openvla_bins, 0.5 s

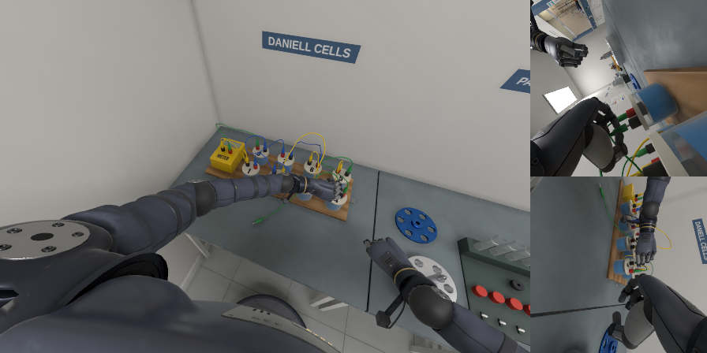R 356 237 610, 50 21 84, -56 -66 50, 9, tips 18 30 107, 18 64 108, 6 44 74, -10 40 66, -21 39 60. L 278 32 761, 78 -34 52, -60 -63 49, 1, tips 18 -35 106, 18 -57 108, 7 -45 63, -10 -43 56, -22 -42 51. Base. Camera 752, 0 -60 -80

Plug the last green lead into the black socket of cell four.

128 128 128 128 128 128 23 128 128 128 128 128 128 128 128 128 128 128 128 128 128 128 127 135 141 128 128 128 0 129 120 122 130 135 121 128 128 128 128 128 128 128 128 128 128 128 128
